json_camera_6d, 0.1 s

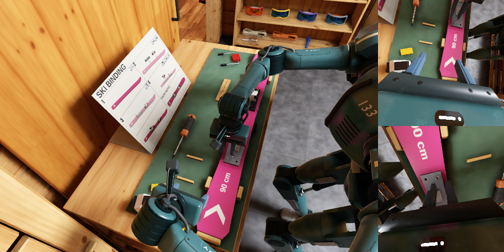R 128 79 785, 6 63 77, -93 -24 27, 22. L 2 173 603, 30 5 95, 92 27 -30, 72. Base. Camera 745, -7 -63 -77
{"right": {"position": [0.128, 0.079, 0.785], "rotation": [-0.356, 0.737, -0.574, -0.932, -0.238, 0.273], "gripper": 0.022}, "left": {"position": [0.002, 0.173, 0.603], "rotation": [0.268, -0.963, -0.036, 0.916, 0.266, -0.300], "gripper": 0.072}, "base": [0.000, 0.000, 0.000]}

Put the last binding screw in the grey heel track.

{"right": {"position": [0.129, 0.042, 0.812], "rotation": [-0.356, 0.737, -0.575, -0.932, -0.237, 0.274], "gripper": 0.022}, "left": {"position": [0.002, 0.172, 0.604], "rotation": [0.268, -0.963, -0.035, 0.916, 0.266, -0.301], "gripper": 0.072}, "base": [0.000, 0.000, 0.000]}
